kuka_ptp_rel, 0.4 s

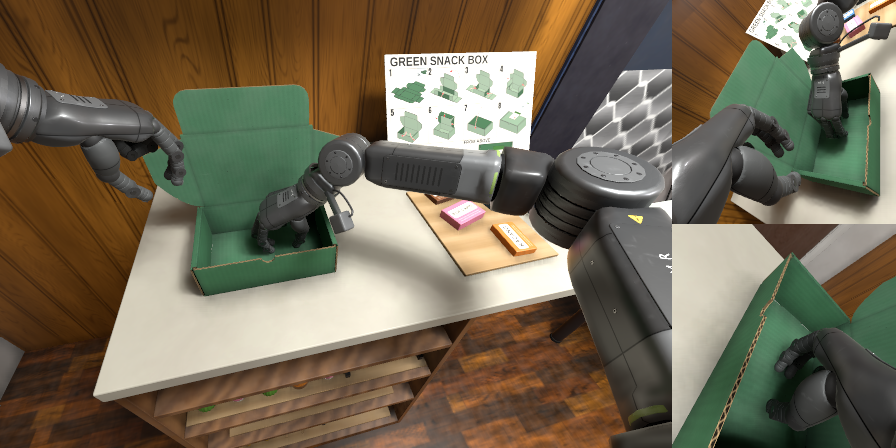R joints 102 32 -98 88 108 -47 -38, 558 -33 19, 15 1 -99, 10 99 2, 33, tips 14 23 125, 24 71 126, 6 71 125, -10 40 66, -22 39 59. L joints 83 37 -38 105 78 -87 3, 525 120 207, 17 -10 -98, -58 79 -18, 25, tips 15 -27 124, 23 -67 125, 6 -67 125, -10 -41 64, -21 -40 59. Torso joints 181. Base. Head -14 34. Camera 160 -21 447, 69 -20 -69, -24 -97 4

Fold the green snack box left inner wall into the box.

R: GRIP(34.0)
R: SET_thumb({thumb_x 0.3, thumb_y -1.1, thumb_z -0.2})
L: PTP_REL {A1 7.52, A2 -5.34, A3 -3.15, A4 -1.75, A5 -11.03, A6 -3.60, A7 17.41}
L: GRIP(25.7)
L: SET_ring({ring_x 0.0, ring_y 1.0, ring_z 1.0})
